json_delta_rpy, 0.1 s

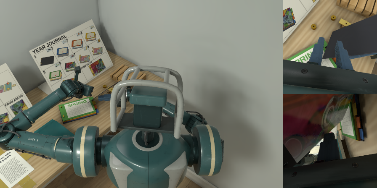R 471 217 81, 0 99 -12, 5 -12 -99, 0. L 488 277 133, 73 -21 -65, -34 -94 -8, 24. Base. Camera -556 30 1071, 73 -1 -68, -1 -100 0

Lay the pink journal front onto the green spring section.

{"left": {"position": {"x": -6.5, "y": 3.3, "z": -2.5}, "rotation": {"roll": 3.2, "pitch": -3.0, "yaw": -3.3}}}
